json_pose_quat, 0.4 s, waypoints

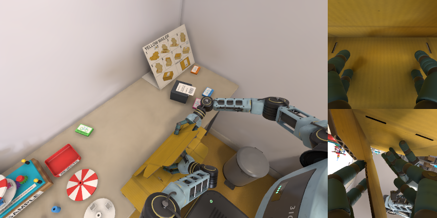R 493 -104 860, 0 94 -34, -95 -10 -30, 45, tips 19 -33 132, 19 28 131, -19 28 131, -19 -29 131. L 469 -1 809, 82 0 -57, 0 -100 0, 103, tips 19 60 131, 19 -60 131, -19 -61 131, -19 60 131. Base. Camera 331 249 1595, 38 -46 -80, -75 -66 3
{"right": {"position": [0.493, -0.104, 0.860], "rotation": [0.465, -0.663, 0.481, 0.334], "gripper": 0.045, "thumb": [0.019, -0.033, 0.132], "index": [0.019, 0.028, 0.131], "middle": [-0.019, 0.028, 0.131], "ring": [-0.019, -0.029, 0.131]}, "left": {"position": [0.469, -0.001, 0.809], "rotation": [0.001, -0.887, -0.002, -0.463], "gripper": 0.103, "thumb": [0.019, 0.060, 0.131], "index": [0.019, -0.060, 0.131], "middle": [-0.019, -0.061, 0.131], "ring": [-0.019, 0.060, 0.131]}, "base": [0.000, 0.000, 0.000]}

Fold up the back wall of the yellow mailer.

{"right": {"position": [0.480, -0.103, 0.845], "rotation": [0.497, -0.706, 0.414, 0.288], "gripper": 0.029, "thumb": [0.019, -0.025, 0.130], "middle": [-0.019, 0.029, 0.131]}, "left": {"position": [0.471, 0.000, 0.800], "rotation": [0.000, -0.887, -0.002, -0.461], "gripper": 0.104, "middle": [-0.019, -0.057, 0.132], "ring": [-0.019, 0.061, 0.130]}}
